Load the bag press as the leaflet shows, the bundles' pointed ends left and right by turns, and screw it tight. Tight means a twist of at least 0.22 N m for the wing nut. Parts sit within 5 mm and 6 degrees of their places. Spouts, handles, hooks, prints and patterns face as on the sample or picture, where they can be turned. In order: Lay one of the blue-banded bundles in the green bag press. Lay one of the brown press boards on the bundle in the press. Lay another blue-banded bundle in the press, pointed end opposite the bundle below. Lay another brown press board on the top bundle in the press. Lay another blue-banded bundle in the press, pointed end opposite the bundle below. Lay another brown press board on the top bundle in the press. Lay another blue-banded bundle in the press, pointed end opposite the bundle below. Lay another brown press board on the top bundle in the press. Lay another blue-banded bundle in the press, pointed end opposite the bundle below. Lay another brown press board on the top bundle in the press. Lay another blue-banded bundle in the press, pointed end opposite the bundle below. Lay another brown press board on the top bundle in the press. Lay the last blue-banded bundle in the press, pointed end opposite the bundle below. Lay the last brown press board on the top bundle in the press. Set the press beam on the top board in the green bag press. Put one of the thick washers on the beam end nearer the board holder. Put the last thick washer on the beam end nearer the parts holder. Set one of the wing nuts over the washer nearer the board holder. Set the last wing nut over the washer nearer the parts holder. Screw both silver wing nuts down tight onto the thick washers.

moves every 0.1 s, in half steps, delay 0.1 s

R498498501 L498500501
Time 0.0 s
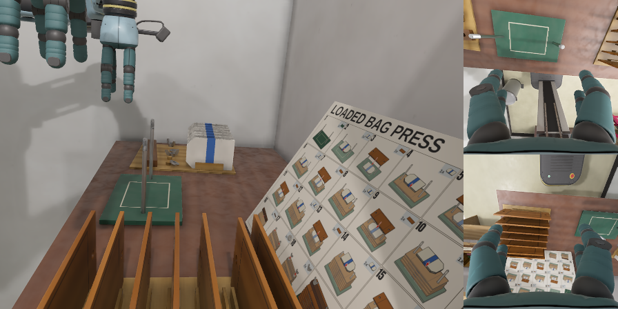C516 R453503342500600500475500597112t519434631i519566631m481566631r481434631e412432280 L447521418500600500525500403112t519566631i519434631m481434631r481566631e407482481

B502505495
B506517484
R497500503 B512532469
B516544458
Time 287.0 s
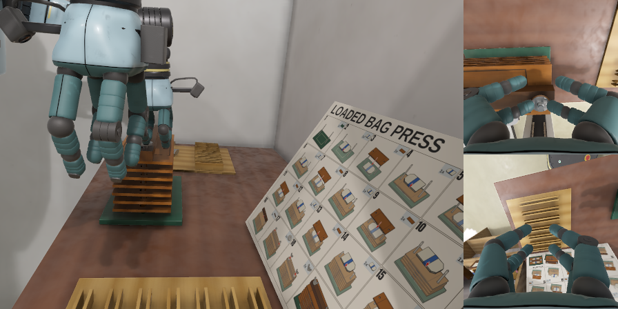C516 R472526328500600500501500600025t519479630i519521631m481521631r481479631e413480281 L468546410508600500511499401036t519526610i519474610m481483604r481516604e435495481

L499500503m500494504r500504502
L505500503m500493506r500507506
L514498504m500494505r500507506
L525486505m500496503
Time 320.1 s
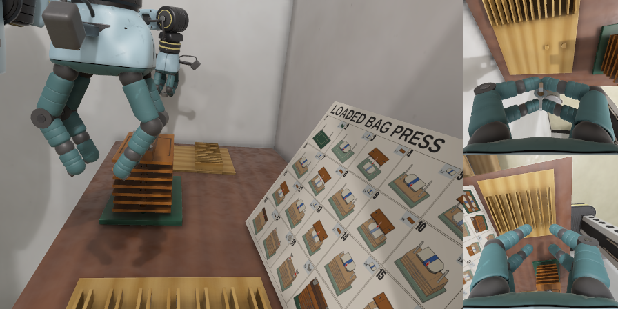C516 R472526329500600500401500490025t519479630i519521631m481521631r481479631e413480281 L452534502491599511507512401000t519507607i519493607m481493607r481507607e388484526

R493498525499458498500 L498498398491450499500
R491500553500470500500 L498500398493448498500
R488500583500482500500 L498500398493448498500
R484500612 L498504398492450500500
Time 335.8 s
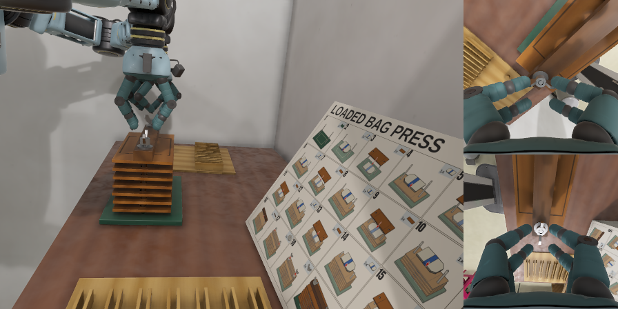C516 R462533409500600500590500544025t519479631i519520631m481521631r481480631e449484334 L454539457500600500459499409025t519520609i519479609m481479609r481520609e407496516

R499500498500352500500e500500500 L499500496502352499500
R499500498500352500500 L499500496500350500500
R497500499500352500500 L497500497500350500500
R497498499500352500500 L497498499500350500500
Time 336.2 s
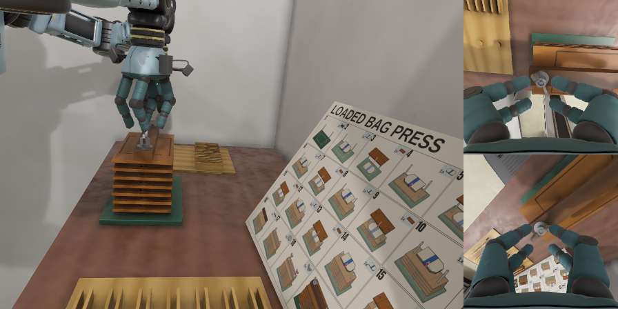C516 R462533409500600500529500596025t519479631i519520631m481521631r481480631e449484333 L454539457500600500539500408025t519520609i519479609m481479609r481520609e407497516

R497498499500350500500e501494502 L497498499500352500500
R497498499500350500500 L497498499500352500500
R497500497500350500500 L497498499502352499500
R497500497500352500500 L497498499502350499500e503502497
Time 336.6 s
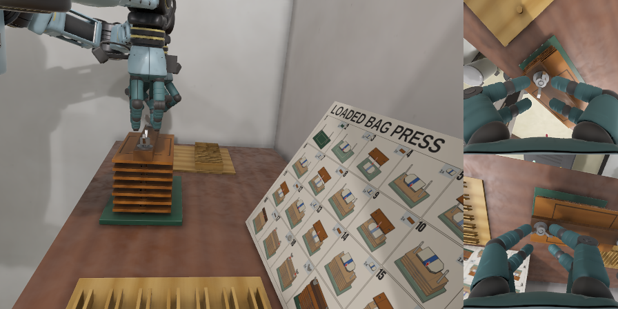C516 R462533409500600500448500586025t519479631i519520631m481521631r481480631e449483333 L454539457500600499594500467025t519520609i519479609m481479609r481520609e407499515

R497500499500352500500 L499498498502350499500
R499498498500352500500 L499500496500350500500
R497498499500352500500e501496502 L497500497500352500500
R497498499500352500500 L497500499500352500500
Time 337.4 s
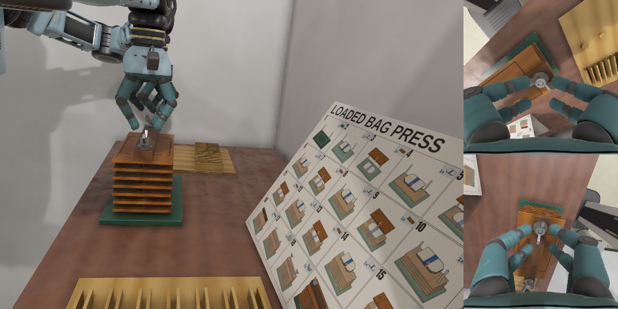C516 R462533409500600500409500458025t519479631i519520631m481521631r481480631e449483333 L454538457500600500524500597025t519520609i519479609m481479609r481520609e407501515

L497500499500376500500
L497498499500420500500
hold
hold
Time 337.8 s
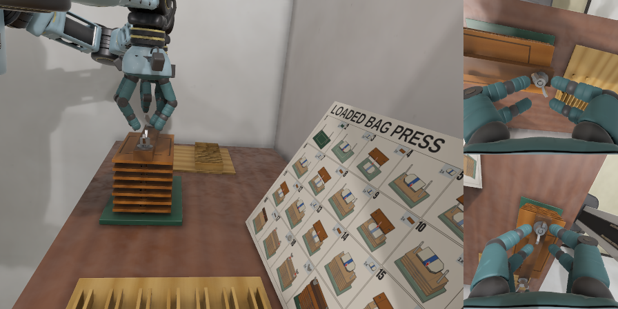C516 R462533409500600500410500456025t519479631i519520631m481521631r481480631e449483333 L454539457500600500462500592025t519520609i519479609m481479609r481520609e407502514

hold
hold
R499514496 L499514496
R499528496 L499528496
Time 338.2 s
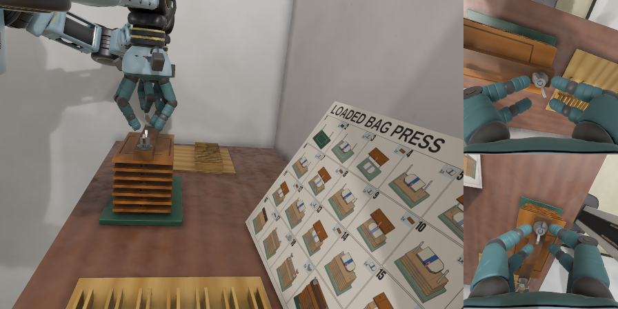C516 R462533409500600500410500456025t519479631i519520631m481521631r481480631e449483333 L454539457500600500459500591025t519520609i519479609m481479609r481520609e407502514

R499532496 L499534496
R497526499499506498500 L499526498499508498500
R497516499499544498500 L497516499499544498500
R497508499500590500500e500498500 L497506499500584500500
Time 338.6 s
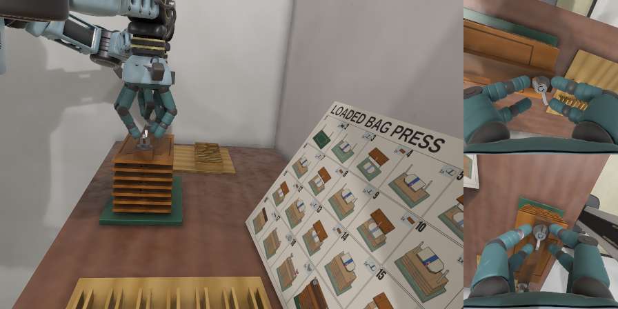C516 R462538409500600500409500458025t519479631i519520631m481521631r481480631e449486333 L455543457500600500461500592025t519520609i519479609m481479609r481520609e406504514

R497502499500626500500e500498500 L497502499500618500500
R499498498500642500500 L497500499502632499500
R499498498500646500500 L497500499500638500500r500500501
R497498499500648500500 L497498499500640500500
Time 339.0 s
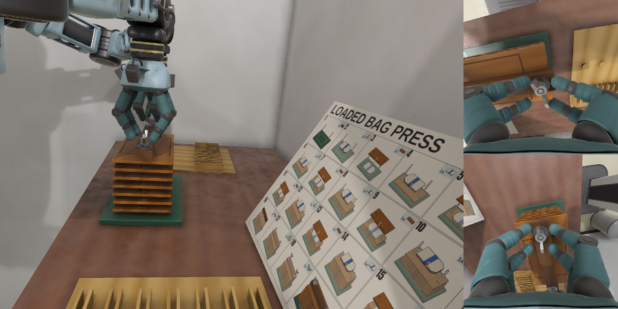C516 R462538409500600500403500523025t519479631i519520631m481521631r481480631e449486333 L454544457500600500522500597025t519520609i519479609m481479609r481520609e406502515

R497500497500648500500 L497498499500640500500
R497500497500648500500m500499500e500504500 L499498498500640500500e503486503
R499500498500648500500 L499498498499640498500
R499498498500648500500t500501499 L497500497500640500500
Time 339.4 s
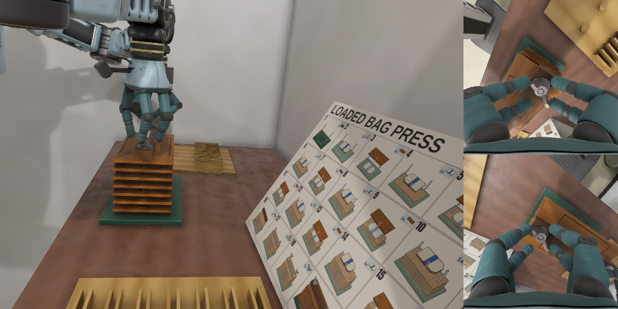C516 R462538409500600500450500587025t519479632i519520631m481521631r481480631e449487333 L455544457500600500584501554025t519520609i519479609m481479609r481521610e406500515

R499498498500650500500 L497500497500640500500
R497498499500650500500m500498500e499502498 L497500499500640500500r500500499
R497500499500650500500 L499498498499640498500
R497500497500648500500 L497498499499640498500
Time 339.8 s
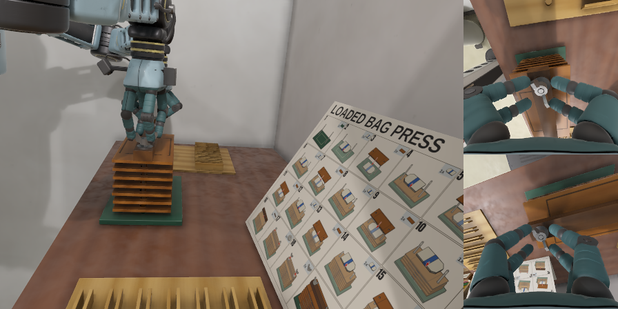C516 R462538409500600499531501595025t519479631i519520631m481521631r481480631e449487334 L454544457499600500598501479025t519520609i519479609m481479609r481521609e406499516

R497500497502648499500m500498499 L497498499499640498500
R499498496502648499500 L497498499502640499500
R499498496500648500500t500501500e499504498 L499498498502640499500
R499498496500648500500m500498499 L499498496500640500500
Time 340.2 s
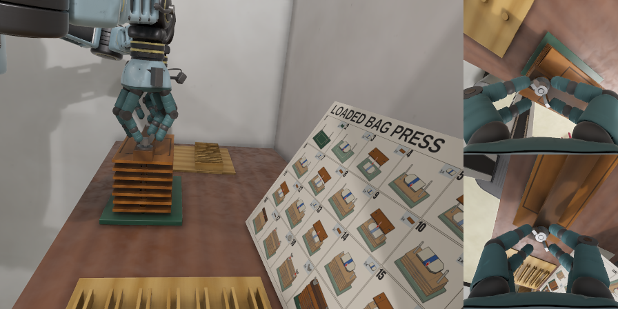C516 R462538409500600500591500542025t519479631i519520631m481521631r481480631e449489333 L454544457500600500554500416025t519520609i519479609m481479609r481521609e407498516

R497500499500650500500 L497498497500640500500
R497500499500650500500 L497498499500638500500
R497500499500650500500t500501500m500498500 L497498499500638500500
R497498497500648500500e499504498 L497498499500640500500
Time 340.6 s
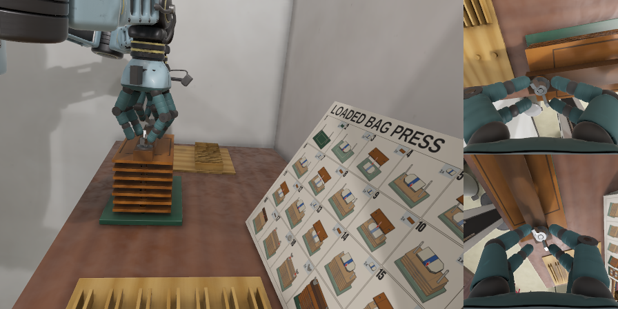C516 R462538409499600500592500461025t519479631i519520631m481521631r481480631e449490334 L454544457500600500480500402026t519520609i519479609m481479609r481521609e407497516

R497498497499648498500 L497498499500640500500
R499498496500642500500t499501500 L497498499500640500500r500499500
R500498485500612500500 L497498497500640500500
R501500475500576500500 L499498496500640500500i500501500e503488501
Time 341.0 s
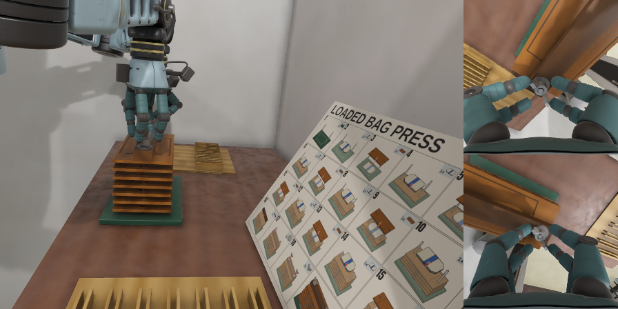C516 R462538409500600500536500407025t518479631i519520631m481520631r481480631e449491333 L454544457500600500417500445026t519520609i519479609m481479609r481521609e407496516

R501500475500540500500t500502500m500499500 L499498496500640500500
Rm500501500 L499498496500640500500
L497498499500640500500
L499500496500634500500
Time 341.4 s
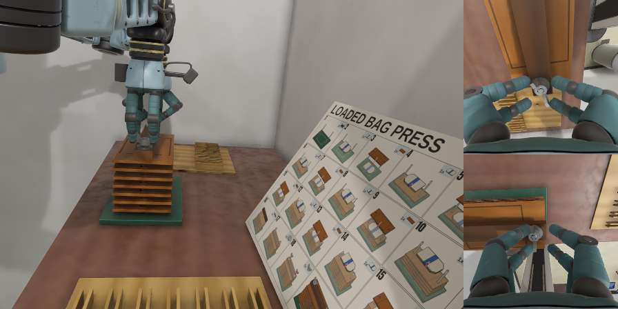C516 R462538406500600501512501401026t518478632i519520631m481519631r481479631e448492331 L455544457500600500402500519025t519520609i519479609m481479609r481521609e407495517

Rt500503499 L507500489500606500500i500501499
L513498481500572500500
Rt500504499 L513498481500538500500
Rr500501499
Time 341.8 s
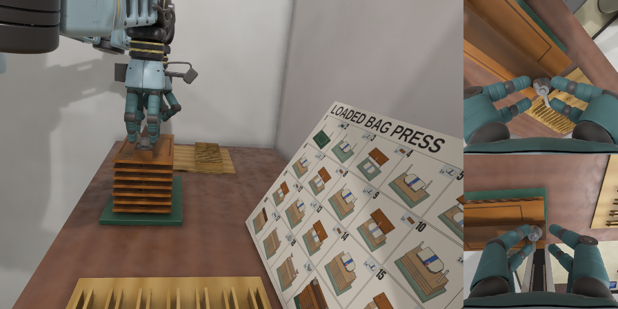C516 R462538406500600500511500401025t518479631i519520631m481520631r481479631e448492331 L456544456500600500428500569025t519520609i519480609m481479609r481521609e409495515

Rt501503499r500502499 L501498491502506499500
Li500499500
L499498496
Rt500503499 Lr500498499
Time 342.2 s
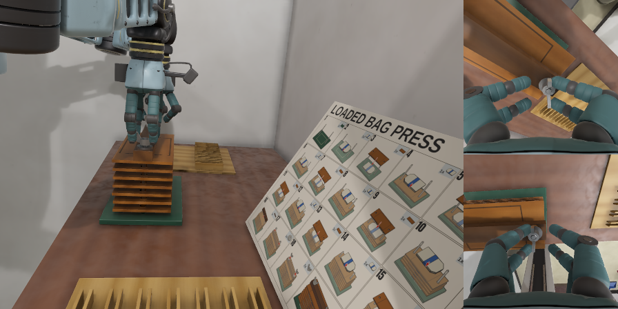C516 R462538406500600500511500401025t519479631i519520631m481520631r481478631e448492331 L457544455500600500431500572025t519520609i519479609m481479609r481521610e410495515

R496490501r500503500 L494490502
R496476514 L486478509
R496468520499494498500 L483468514500494500500
R495468516499486498500 L485470511500486500500
R495478510500458500500t500498500r500499500 L490478507500458500500r500501500
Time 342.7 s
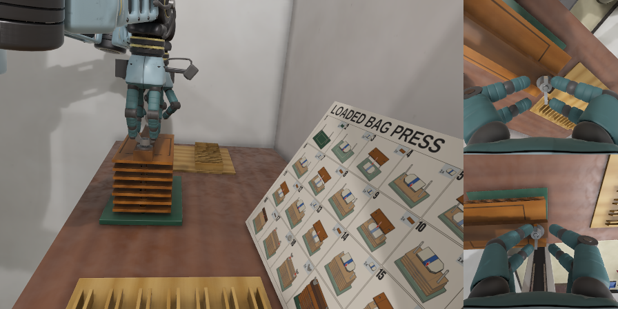C516 R462535408500600500513500401022t519482630i519520631m481520631r481481631e449490333 L455541456500600500430500571026t519520609i519479609m481479609r481520609e408493516

R499488503500416500500t500498501 L496488501500418500500r500501500
R499494498500382500500t500498501 L499494498500382500500
R499498496500362500500e501488497 L499498496500362500500
R497498497500354500500 L497498497500354500500e502502499
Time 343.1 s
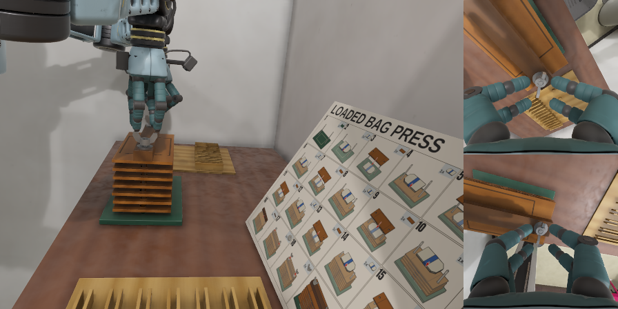C516 R462533409500600500555500417024t519480631i519520631m481520631r481480631e449489334 L455539457500600500406500533026t519520609i519479609m481479609r481521609e407493516

R497498499500352500500 L497498499500352500500
R497498499500350500500 L497498499500350500500
R497500499500350500500 L497500499500350500500
R499500498500350500500 L497500499500350500500
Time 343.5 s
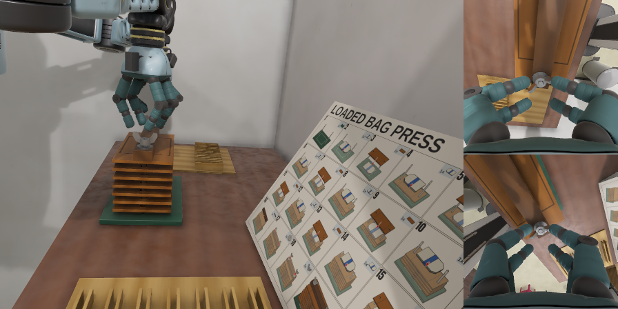C516 R462533409500600500599500484024t519480631i519520631m481520631r481480631e449487334 L454539457500600500412500453026t519520609i519479609m481479609r481521609e408494516

R499500498501352502500 L497498499500352500500
R497498499501352502500e501494502 L497498499500352500500
R497498499500352500500 L497498497500352500500
R497498499500350500500 L499500496502350499500
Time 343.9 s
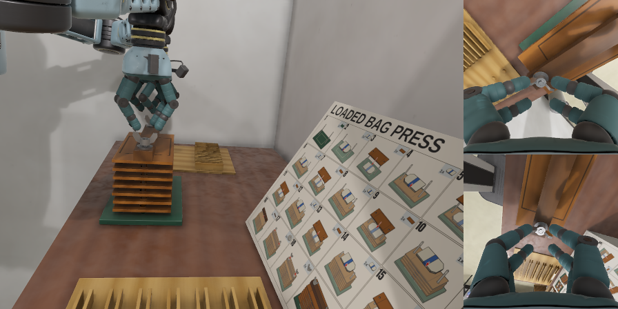C516 R462533409500600500579500562024t519480631i519520631m481520631r481480631e449487334 L454539457499600500475500403026t519520609i519479609m481479609r481521609e407495516

R497500497500350500500 L499498498502350499500
R497500497500350500500e501494502 L499498498502350499500
R497500497500352500500 L497498499500352500500
R499498498500352500500 L497500499500352500500
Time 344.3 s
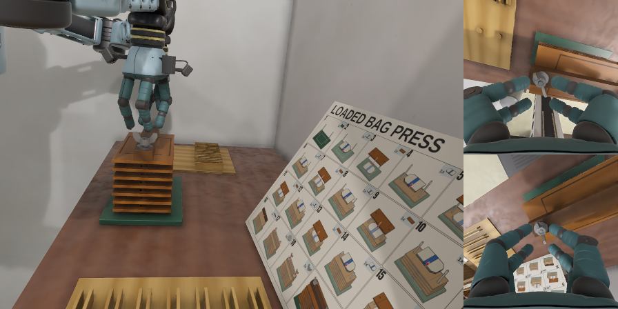C516 R462533409500600500507500600024t519480631i519520631m481520631r481480631e449486334 L455539457500600500555500416026t519520609i519479609m481479609r481521609e407496516

R499498498500352500500 L497500499500352500500
R499498498500350500500e500494500 L497500499500350500500e500502500
R497500499500350500500 L497498499500350500500
R497500497500350500500 L497498499500350500500
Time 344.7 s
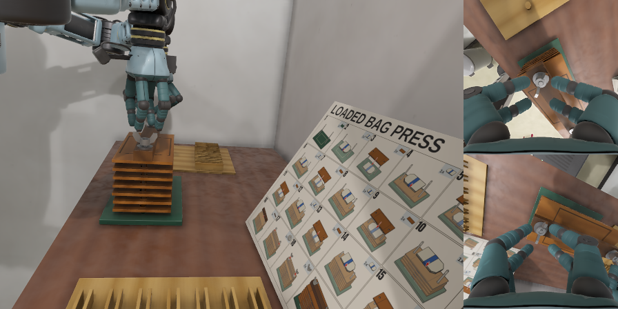C516 R462533409500600500431500572024t519480631i519520631m481520631r481480631e449485334 L455539457500600499599500484026t519520609i519479609m481479609r481521609e407496516

R497500499500352500500 L497498497500352500500
R497498499500352500500e501494502 L497498497500352500500
R497498499500352500500 L499498496500352500500
R497498499500350500500 L499498498500352500500
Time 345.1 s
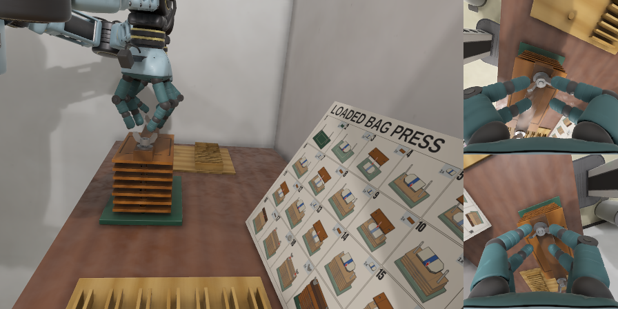C516 R462533409500600500400500498024t519480631i519520631m481520631r481480631e449485334 L454539457500600499578500562026t519520609i519479609m481479609r481521609e407497516

R497498497502350499500 L499500498500350500500
R499500496502350499500e500498500 L497500499500350500500
R499500496502352499500 L497500499500350500500
R499500498500376500500 L497498499500376500500
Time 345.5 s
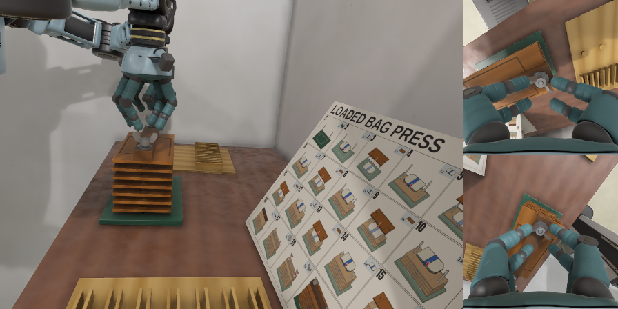C516 R462533409500600500434500425024t519480631i519520631m481520631r481480631e449484333 L455539457501600500506500600026t519520609i519479609m481479609r481521609e407499515

R497500499500420500500 L497498499500420500500
hold
R497498499
hold
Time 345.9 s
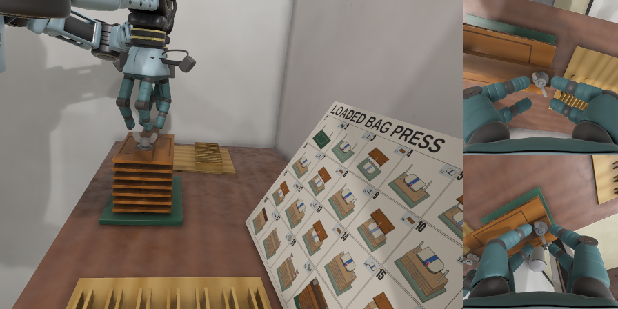C516 R462533409500600500474500404024t519480631i519520631m481520631r481480631e449484334 L454539457500600500462500593026t519520609i519479609m481479609r481521609e407499515

hold
R497514497 L499514496
R499528498 L499528496
R499534498 L497534497
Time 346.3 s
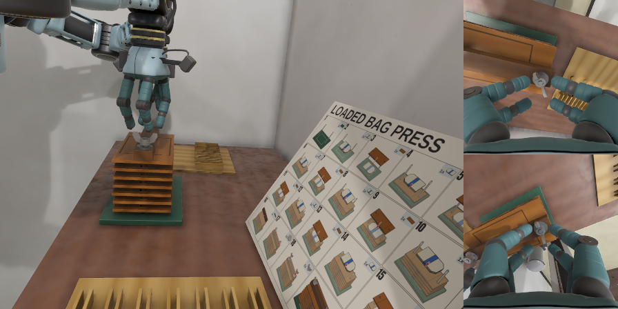C516 R462534409500600500474500403024t519480631i519520631m481520631r481480631e449485333 L454540457500600500462500592026t519520609i519479609m481479609r481521609e407500515

R499528498499508498500 L497528499500508500500
R497516499499546498500 L497516499500546500500
R497506497500590500500e501502502 L497506499500590500500
R497502497502626499500 L497500499500626500500e504492501
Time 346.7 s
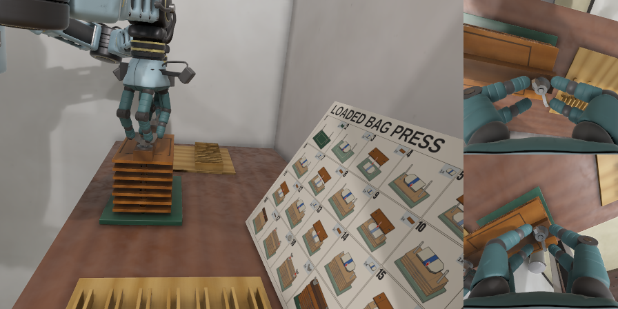C516 R462539409500600500462500407024t519480631i519520631m481520631r481480631e449487334 L454544457500600500474500596026t519520609i519479609m481479609r481521609e406501515

R497500497502642499500 L499500498500642500500
R497500499500646500500 L499500498500648500500i500501500
R497500499500648500500 L497500499500648500500
R497500499500650500500t499500499 L497498499500650500500
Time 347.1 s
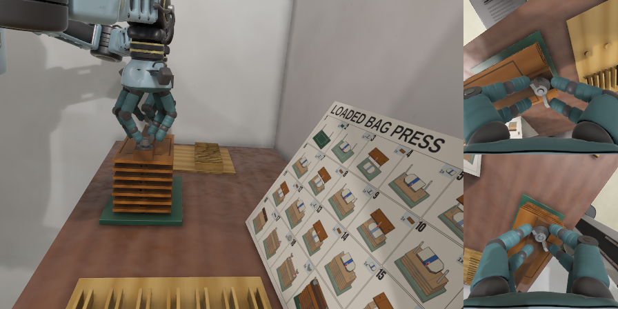C516 R462539409500600500409500460025t519479631i519520631m481521631r481480631e449488333 L455544457500600500549500587026t519520609i519479609m481479609r481521609e406499516

R499498498500650500500e500502500 L497498499502650499500i500501501
R499498498500650500500 L499498498502650499500e504488501
R499498498500650500500 L499498498500648500500
R497498499500648500500t500501500 L497500499500648500500r500499500
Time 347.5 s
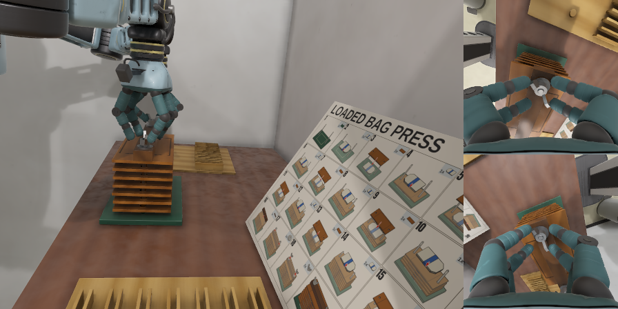C516 R462539409500600500409500541025t518479631i519520631m481521631r481480631e449488334 L455544457500600500597500523025t519520609i519479610m481479609r481521609e407498516

R497500499500648500500 L497500499500648500500
R499500498500650500500 L497500499500650500500
R499500498500650500500t501501501 L497498497500650500500i500501499
R499500496500650500500 L497498497500650500500
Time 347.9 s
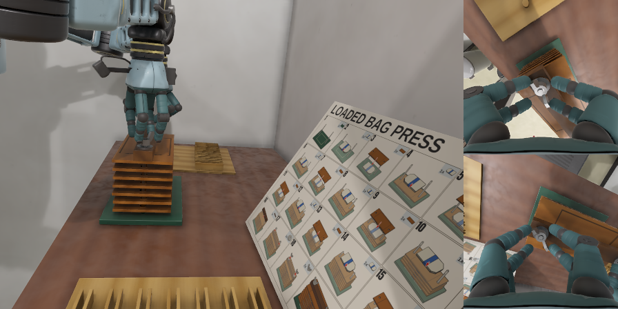C516 R462539409500600499468501595025t518479631i519520631m481521631r481480631e449490334 L454544457500600500582500443025t519520609i519480610m481479609r481521609e407497516

R497500497500650500500m500498500e499506498 L499498498500650500500
R497500497502650499500 L499498498500650500500
R497498499502648499500 L499498498500650500500
R497498499502648499500t500500499 L497498497500648500500i500500499e503488501
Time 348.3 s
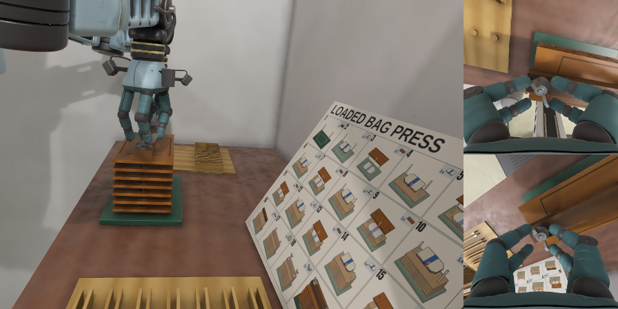C516 R462539409500600500549500587025t519479632i519520631m481521631r481480631e449492334 L455544457500600500513500401025t519520609i519480609m481479609r481521609e407496516

R499498498500648500500 L497500497500648500500
R499500496500650500500m500498499 L497498499498648501500
R497500497500650500500 L497500499500650500500
R497500497500650500500e498510501 L499498498500650500500
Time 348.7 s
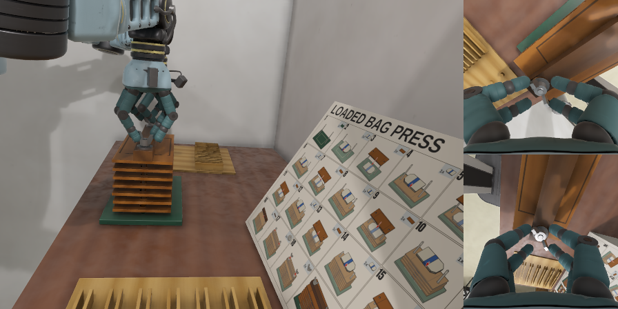C516 R462539409500600500597500523025t519479631i519520631m481521631r481480631e448494334 L454544457500600500436500423026t519520609i519479609m481479609r481520609e407494517

R497498499500650500500t499501500 L499498498500650500500i500501500
R497498499500650500500 L497498499500650500500
R497498499500650500500t499502500 L497498499500650500500
R497498497500648500500t500502500 L497498499500650500500
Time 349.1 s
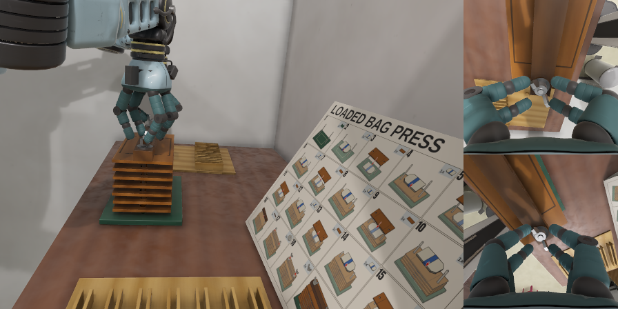C516 R462539409500600500582501443025t518479631i519520631m481521631r481480631e448496334 L454544457500600500400500496025t519520609i519479609m481479609r481521609e407494517

R499498496499642498500e498510501 L499498496500642500500
R500498485499612498500 L507498487500612500500
R501500475500576500500 L515498481500576500500
R501500475500540500500m500499500 L515498481500540500500
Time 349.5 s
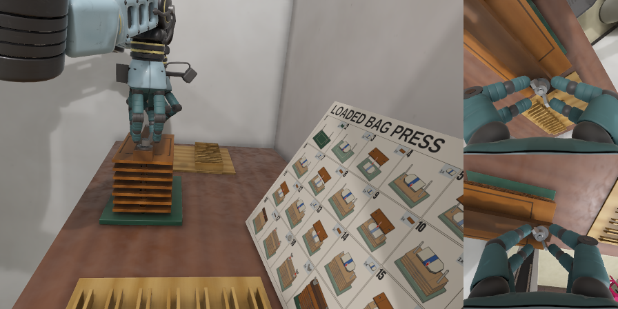C516 R462539408500600500523500403025t518479632i519520631m481520631r481480631e447498333 L455544457500600500423500564025t519520609i519480609m481479609r481521609e408493516

Rm500501500
R499498490500506500500t500503499
R496498495
hold
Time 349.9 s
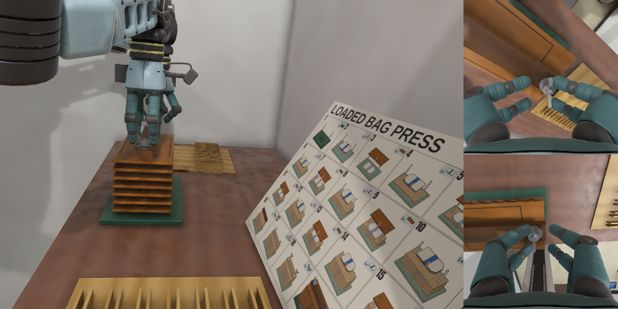C516 R462539406500600500511500401025t518479631i519520631m481520631r481479631e447498332 L457544455500600500431500573025t519521609i519480609m481479609r481522610e410494515

hold
R496486508 L489486505r500498499
R495472518500498500500t500503499 L481472512
R496466520500490500500r500502500 L481466514500490500500
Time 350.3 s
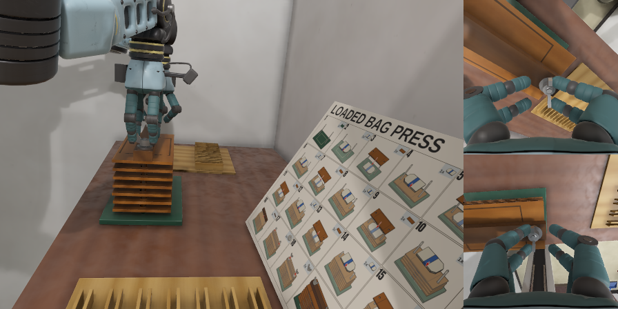C516 R462538406500600500511500401024t518480631i519520631m481521631r481479631e447497333 L456544456500600500431500573025t519521609i519480609m481479609r481521609e409493516

R496472514500474500500t500500499r500501500 L487472510500474500500
R495484506500436500500t500498500 L495484504500436500500r500501500
R498492501500398500500t500498501 L497492499501398502500
R499496496500370500500 L499496496501370502500e505500496
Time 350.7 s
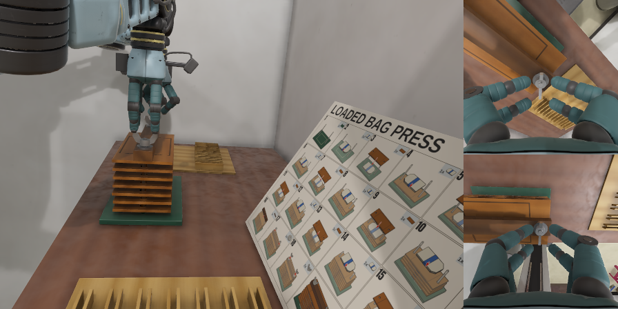C516 R462534409500600500530500405024t518480630i519520631m481521631r481480631e448495335 L454540457500600500418501558025t519520609i519480609m481479609r481520609e407492517

R499498496502358499500 L499498496500358500500
R497498497502352499500 L497498499502352499500
R497498499502350499500e503484495 L497498499500352500500
R497498499500350500500 L497498499500350500500
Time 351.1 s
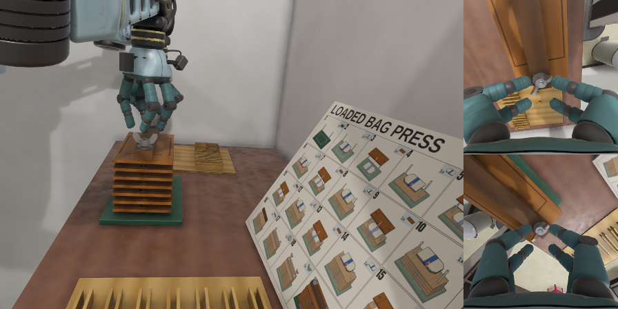C516 R462534409500600500589500454025t518480631i519520631m481521631r481480631e448493335 L455539457500600500401500483025t519520609i519480609m481479609r481521609e407492517

R499500498500352500500 L497500499500350500500
R497500499500352500500 L497500499500350500500e500500500
R499498498500352500500 L497498499500352500500
R497498499500350500500 L497498499500352500500
